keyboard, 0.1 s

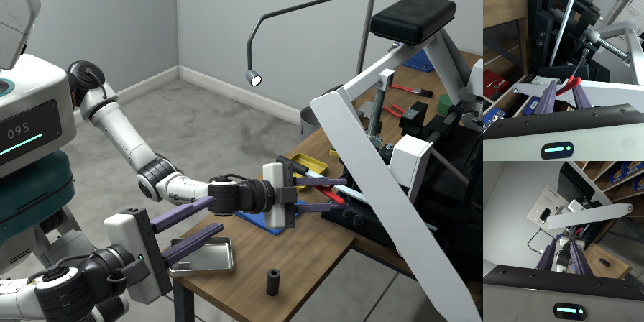R -31 549 636, 69 6 73, 31 88 -37, 36. L 232 669 856, 94 16 29, -7 -77 64, 38. Camera 1632, 2 57 82, 100 -4 0

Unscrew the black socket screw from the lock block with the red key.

L> r1 k3 l1 x38
